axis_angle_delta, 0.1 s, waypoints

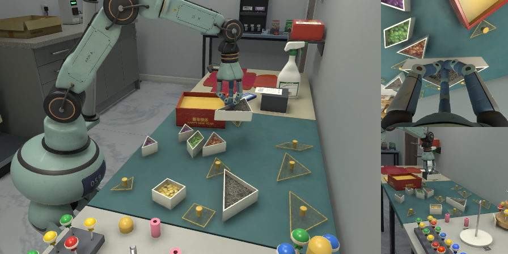R 492 219 144, 8 -4 -100, 83 55 5, 0, tips 0 -7 146, 6 2 146, -8 5 147. Base. Camera 653 -774 537, -27 86 -44, 95 30 0

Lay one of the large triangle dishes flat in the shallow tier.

position: -5.4 8.3 0.4; rotation: 0.02 0.01 -1.00 17.8; thumb: 0.0 1.2 -0.7; index: -1.5 -0.7 -1.1; middle: 1.8 -1.1 -1.2
base: 0.0 0.0 0.0
